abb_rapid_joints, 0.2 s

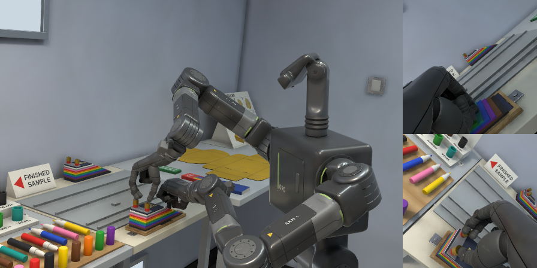R joints 130 22 -115 110 83 -89 123, 484 -111 108, 0 0 -100, 76 -65 0, 21, tips 15 29 125, 24 65 126, 6 65 125, -10 40 66, -21 39 60. L joints 67 12 -79 115 20 -48 46, 386 -205 43, 24 -49 -84, -38 75 -54, 0, tips 21 -44 80, 18 -42 122, 6 -44 75, -10 -40 66, -22 -39 60. Torso joints 212. Base. Camera 788 1195 556, -32 -93 -19, -95 31 10
T_ROB_R: MoveAbsJ [129.6,22.1,-115.3,110.1,83.4,-89.4,122.9], vmax, fine, tool0;
T_ROB_R: g_MoveTo 20.8;
T_ROB_R: Set_thumb [15.0,29.0,124.6];
T_ROB_R: Set_index [24.0,65.0,125.6];
T_ROB_R: Set_middle [6.0,64.5,125.3];
T_ROB_R: Set_ring [-9.7,39.8,65.9];
T_ROB_R: Set_little [-21.0,38.8,59.8];
T_ROB_L: MoveAbsJ [67.4,11.6,-79.2,114.7,20.4,-48.3,46.1], vmax, fine, tool0;
T_ROB_L: g_MoveTo 0.0;
T_ROB_L: Set_thumb [21.4,-43.7,80.4];
T_ROB_L: Set_index [18.3,-41.8,121.7];
T_ROB_L: Set_middle [6.1,-43.5,74.5];
T_ROB_L: Set_ring [-10.2,-40.1,66.3];
T_ROB_L: Set_little [-22.5,-38.8,60.0];
Set_torso [212.4];
Set_base [0.0,0.0,0.0];

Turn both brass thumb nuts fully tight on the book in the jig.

T_ROB_R: MoveAbsJ [129.7,24.4,-114.4,113.8,80.0,-85.8,116.8], vmax, fine, tool0;
T_ROB_R: g_MoveTo 20.7;
T_ROB_R: Set_thumb [15.3,29.1,124.7];
T_ROB_R: Set_index [23.1,64.5,125.4];
T_ROB_R: Set_middle [6.0,63.8,125.8];
T_ROB_R: Set_ring [-9.7,39.8,65.7];
T_ROB_R: Set_little [-20.8,38.7,59.8];
T_ROB_L: MoveAbsJ [67.2,12.0,-79.6,114.2,20.4,-48.3,45.8], vmax, fine, tool0;
T_ROB_L: Set_thumb [20.6,-44.2,80.7];
T_ROB_L: Set_index [19.6,-35.5,118.7];
T_ROB_L: Set_ring [-10.2,-40.1,66.2];
T_ROB_L: Set_little [-21.7,-38.6,60.3];
